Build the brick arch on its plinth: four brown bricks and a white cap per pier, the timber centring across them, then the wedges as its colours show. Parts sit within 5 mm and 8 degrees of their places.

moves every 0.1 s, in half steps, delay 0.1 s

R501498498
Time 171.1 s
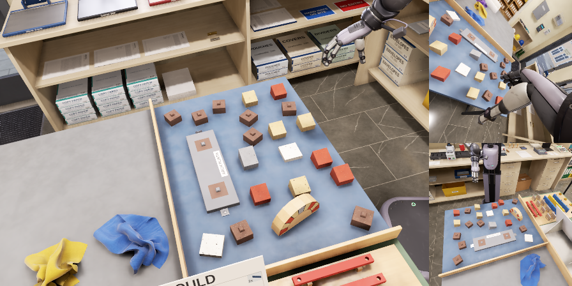C547 R579649457500600500400500507081t513490603i518589604m503590605r489590602e665593498

B503499502
B511497506
B521494511
B531492517
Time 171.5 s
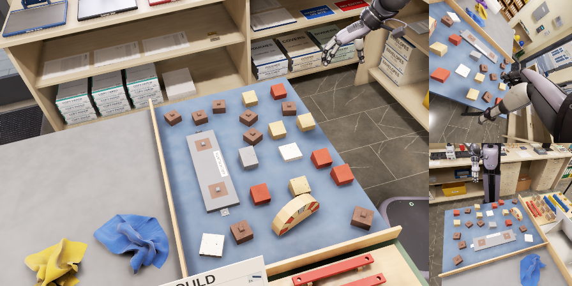C547 R576648456500600500400500505081t513490603i518589604m503590605r489590602e659593498

B541490523
B549488527
B555486530
B559485533
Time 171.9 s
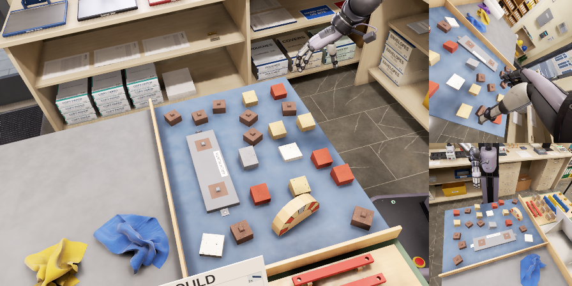C547 R553649451500600500400500497081t513490603i518589604m503590605r489590602e633593500

B562484535
B564484535
B563485535
B560486533
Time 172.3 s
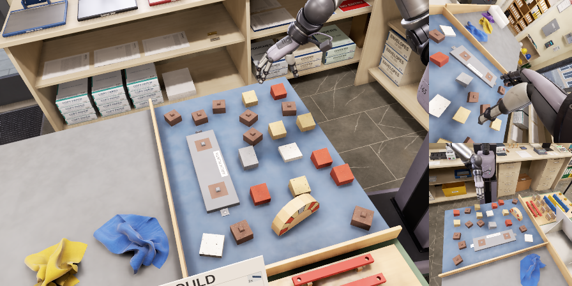C547 R520649441500600500401500485081t513490603i518589604m503590605r489590602e599593499

B556486531
B550487528
B542489524
B533491519
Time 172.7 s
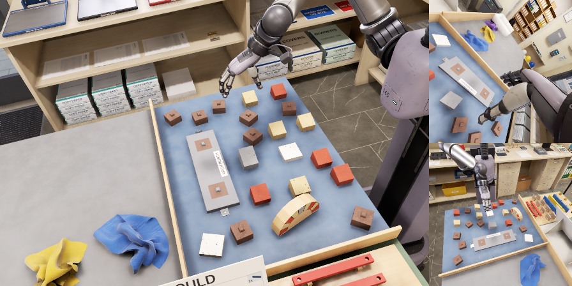C547 R499649431501600500403500477081t513490603i518589604m503590605r489590602e571593495

B524494513
B514496507
hold
hold
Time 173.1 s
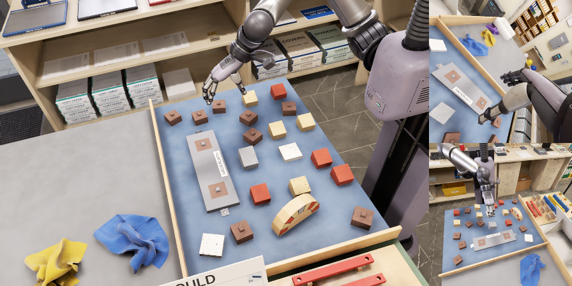C547 R494649429500600500403500475081t513490603i518589604m503590605r489590602e563593494

hold
hold
hold
hold
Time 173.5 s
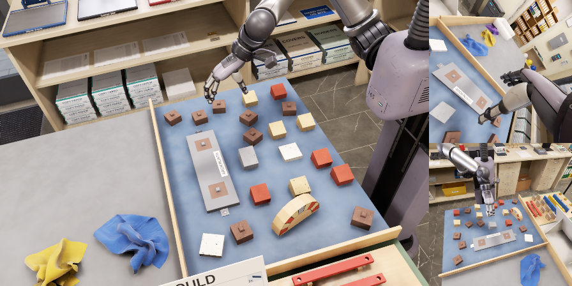C547 R495649429500600500403500475081t513490603i518589604m503590605r489590602e563593494

hold
hold
hold
Rr500496501
Ri501500500m501500500r500476499
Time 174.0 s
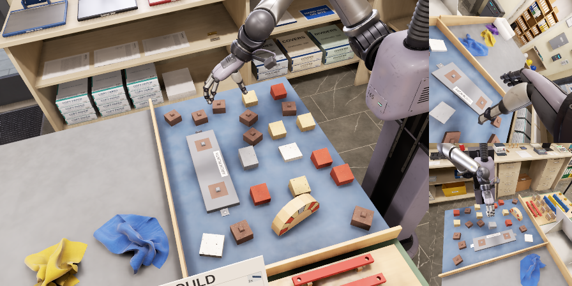C547 R495649429500600500403500475081t513490603i518589604m503590605r489589602e563593494

Ri502500500r501450481
Rm502500500r502451459
Rr503472456
hold
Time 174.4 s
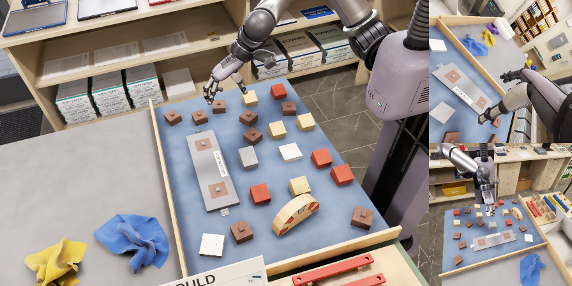C547 R495649429500600500403500475081t513490603i520589604m505590605r491535573e563593494

Rr500500491
Rr500501497
R506502505500498500500t500506501i500491501m500493500
R520512519500492500500t500512501i500486501m500488500
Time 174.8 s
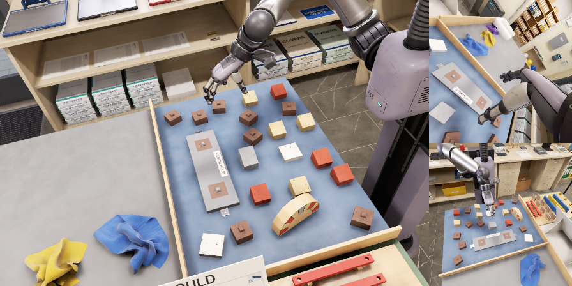C547 R495649429500600500403500475081t513491604i520586605m505588605r492534555e563593494

R536522535500478500500t500508501i500492501m500488500
R550532549500456500500t500505500i500496500m500495500
R558536555500436500500t500503500i500501500m499500500
R558538558500422500500t500508501i500496500m500497500
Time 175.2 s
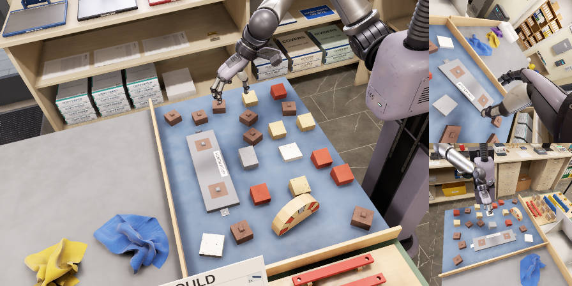C547 R502654436500600500411500455064t513500604i520577606m505578605r492534555e565596508

R557540557500416500500t500502500i501500500m500498500e497596624
R555540553500414500500t500507500i500497500m500496500e496606610
R555542553500414500500t500499500i500500499m500499500
R555542553500414500500t500506500i500497500m500496500
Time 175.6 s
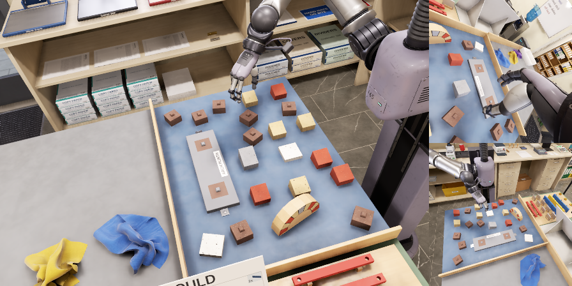C547 R510660445500600500438500421056t513506605i520575606m505575605r492534555e565613527

R555544553500412500500t500497500i500501500m500501500
R552544553500412500500i500501500m500501500
R552546553500412500500
R551546552500412500500
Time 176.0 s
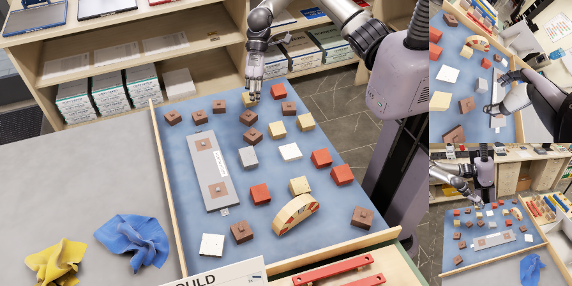C547 R520668454500600500485500401058t513504605i520575605m505575605r492534555e566626536

R552546550500414500500
R552546550500414500500
R552548550500414500500
R552548550500412500500
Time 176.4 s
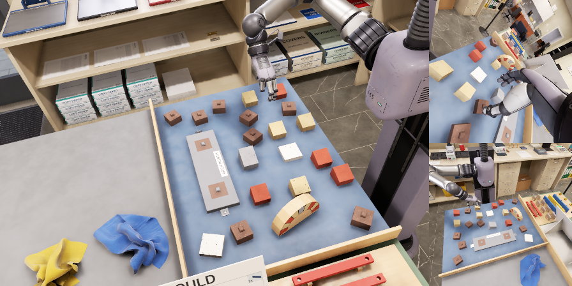C547 R528676463500600500535500406059t513503605i520575605m505575605r492534555e567632538

R552550550500412500500
R550550549500414500500
R550552549500414500500
R549552548502414501500
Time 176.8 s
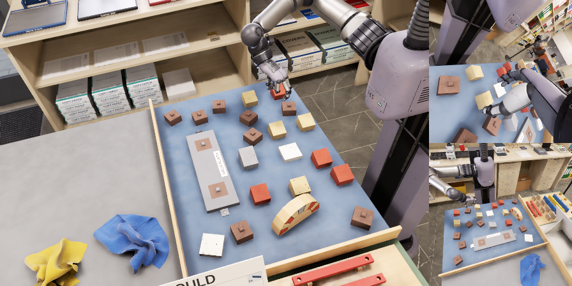C547 R537685472500600500577500436059t513503605i520575605m505575605r492534555e566635539

R547554546500416500500
R543552543500420500500
R538550539501432498500e497518503
R532546531501454498500
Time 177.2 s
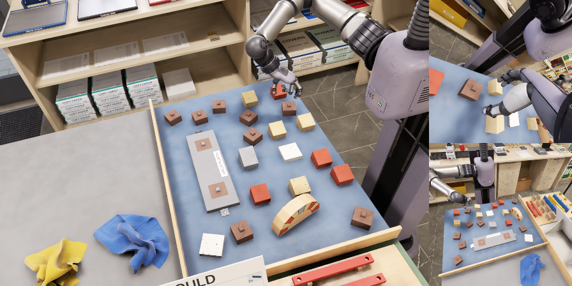C547 R545694480500600499598500479059t513503605i520575605m505575605r492534555e565637538

R524540522500474500500
R514528511
R507518504502496501500
hold
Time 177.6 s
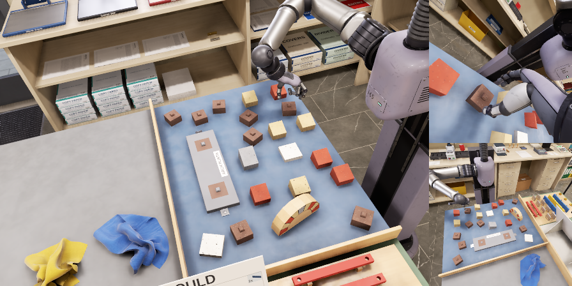C547 R548701484500600499600500496059t513503605i520575605m505575605r492534555e566639539

hold
hold
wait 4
R501498496
hold
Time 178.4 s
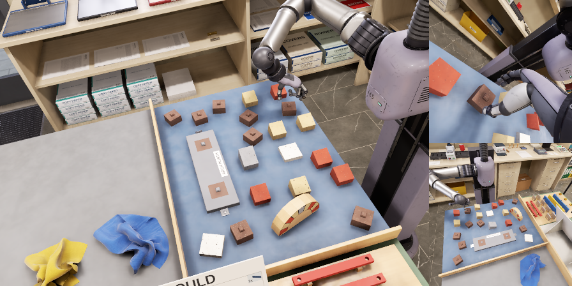C547 R549701484500600500600500496059t513503605i520575605m505575605r492534555e566639539

hold
R501498498
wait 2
R500524497
R498548499
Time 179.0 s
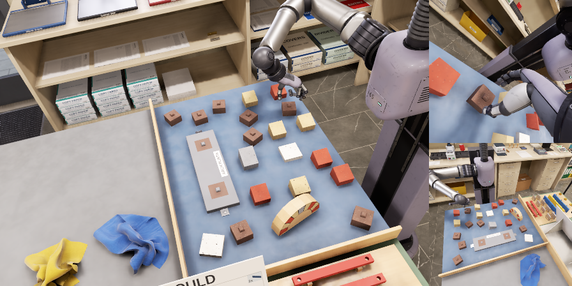C547 R549702484500600500600500496059t513503605i520575605m505575605r492534555e566639539

R498564499
R498560499t500502500i500495500m500496500
R501544498t500510500i500488500m500488500
R501526498i500488500m500488500
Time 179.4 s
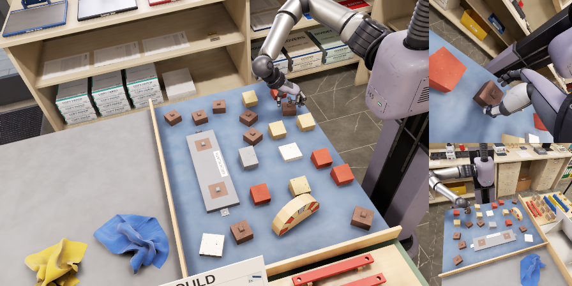C547 R548712484500600500600500496051t513506605i520570605m505570605r492534555e563640537

R501512498t500509500i500488500m500488500
Rt500501500i500499500m500499500
Rt501511498i499497499m500497498r500500499
Rt501521497i499494499m500494498r500500497
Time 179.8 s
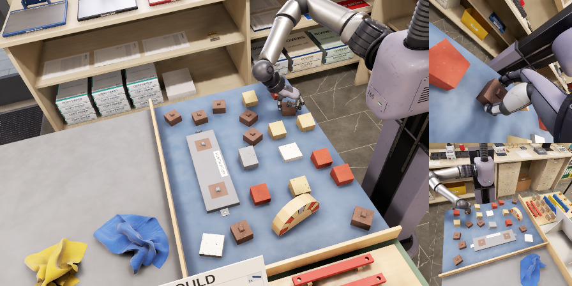C547 R548714484500600500600500496045t513508605i520565605m505565605r492534555e562640537

Rt501522496i499491498m500491497
Rt501523496i499488498m500488497r500500498
Rr500500498
Rr500500498
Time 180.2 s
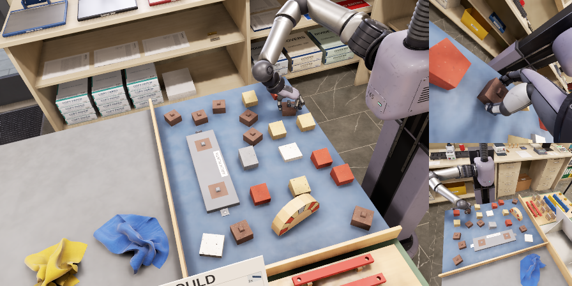C547 R548714484500600500600500496043t513510604i520565605m506565605r492534552e562640537

Rt502523496r500500498
hold
Rr500500498
hold
R500490497
R500472497r500501498
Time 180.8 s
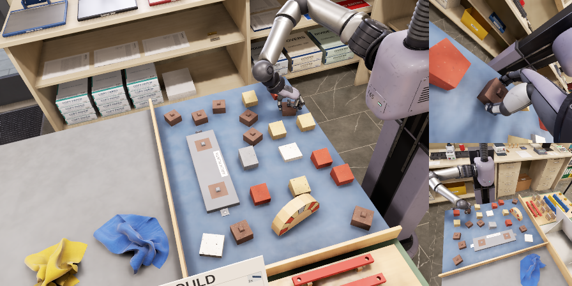C547 R548714484500600500600500496043t513510605i520565605m506565605r492534549e562640537

R494448495500512500500
R485430490500530500500
R474428484500552500500
R466438482500570500500
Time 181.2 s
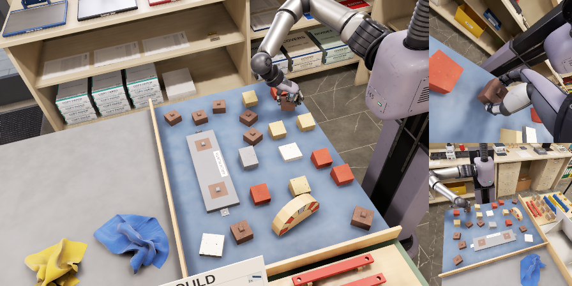C547 R545702482500600500597500476043t513510605i520565605m506565605r492535547e566639539

R462452480500580500500
R458462479500584500500
R455468476500586500500
R453474475500586500500
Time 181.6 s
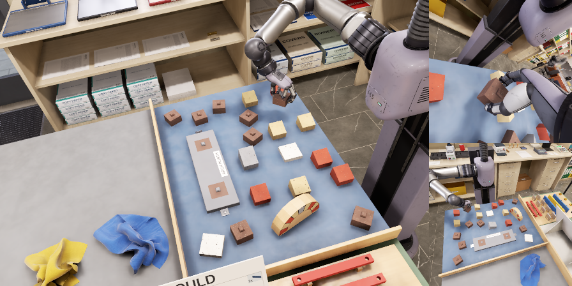C547 R538696479500600500574500432043t513510605i520565605m506565605r492535547e570641542

R452478474499586502500
R451482475499586502500
R449484474499586502500
R449486474500586500500
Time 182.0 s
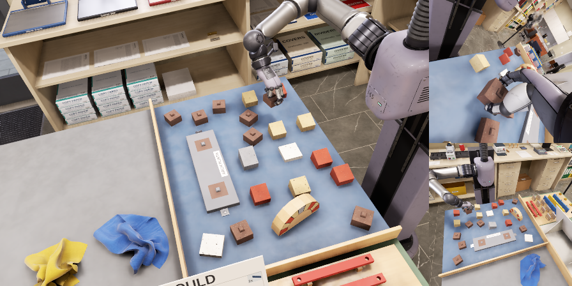C547 R530694475500600500537500407043t513510605i520565605m506565605r492535547e574643544

R450488472500586500500
R450492472500586500500
R447494473499586502500
R449496471499586502500
